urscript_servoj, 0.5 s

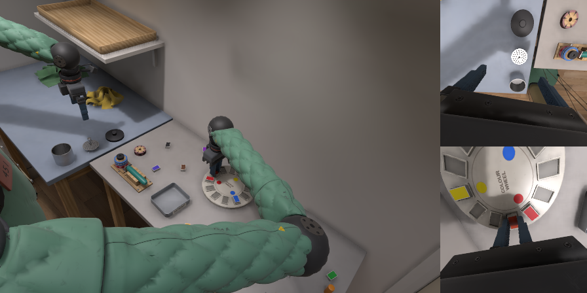R joints 68 20 -92 91 -112 82 -26, 733 73 37, 0 -1 -100, -99 -16 1, 18. L joints 73 101 -96 139 -106 73 -139, 398 502 184, 0 0 -100, 0 -100 0, 110. Torso joints 786. Camera 209 -487 853, 51 54 -67, 78 -61 10
servoj([1.1811, 0.3470, -1.5977, 1.5936, -1.9468, 1.4248, -0.4533]) # right
rq_move(213) # right
servoj([1.2771, 1.7579, -1.6751, 2.4334, -1.8476, 1.2757, -2.4263]) # left
rq_move(0) # left
set_torso([0.786])

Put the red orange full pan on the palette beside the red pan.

servoj([1.1768, 0.3474, -1.5982, 1.5909, -1.9503, 1.4151, -0.4556]) # right
rq_move(179) # right
